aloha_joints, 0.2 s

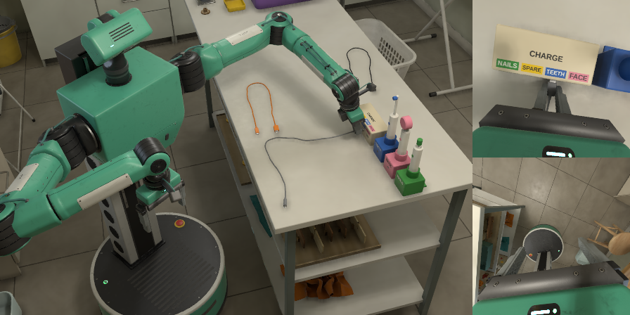R joints 112 49 -89 119 -68 98 -108, 461 -197 244, 0 0 -100, 0 -100 0, 110. L joints 100 84 -108 100 73 -78 77, 523 619 37, 15 25 -96, 85 -53 -1, 17. Torso joints 587. Base. Camera 1314 -726 1345, -53 50 -68, 72 69 -6
[1.746, 1.464, -1.886, 1.740, 1.270, -1.358, 1.336, 0.15, 1.957, 0.855, -1.547, 2.081, -1.194, 1.717, -1.885, 1.00, 0.587, 0.000, 0.000, 0.000]

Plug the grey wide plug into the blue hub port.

[1.745, 1.462, -1.886, 1.734, 1.265, -1.355, 1.333, 0.00, 1.957, 0.855, -1.548, 2.080, -1.194, 1.717, -1.885, 1.00, 0.587, 0.000, 0.000, 0.000]
